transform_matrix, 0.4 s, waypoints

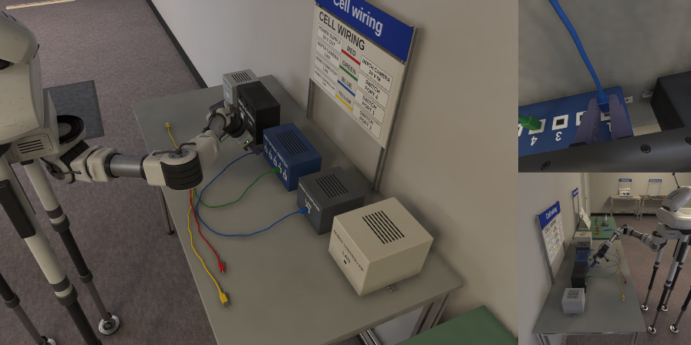R 828 63 59, 53 0 -85, -1 100 0, 14. Base. Camera 376 -1055 999, 29 70 -66, 92 -38 0
matrix: -0.848 -0.010 0.530 0.828 -0.010 1.000 0.003 0.063 -0.530 -0.003 -0.848 0.059; gripper: 0.014
base: 0.000 0.000 0.000

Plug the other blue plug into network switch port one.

matrix: -0.844 -0.008 0.536 0.843 -0.010 1.000 0.000 0.063 -0.536 -0.006 -0.844 0.059; gripper: 0.000
